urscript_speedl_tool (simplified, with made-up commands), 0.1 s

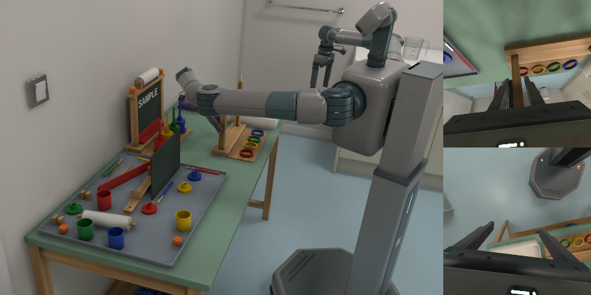R 512 678 2011, 0 100 1, -62 0 -78, 128. L 40 779 1718, 62 76 -19, 29 1 96, 40. Base. Camera 1671, 3 46 89, 100 -6 0

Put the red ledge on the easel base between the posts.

right: speedl(in_tool([0.000, 0.000, 0.000, 0.00, 0.00, 0.00]), a=5)
right: rq_move(0)
left: speedl(in_tool([-0.003, -0.023, -0.167, -0.01, 0.05, -0.34]), a=5)
left: rq_move(175)
set_base([0.000, 0.000, 0.00])
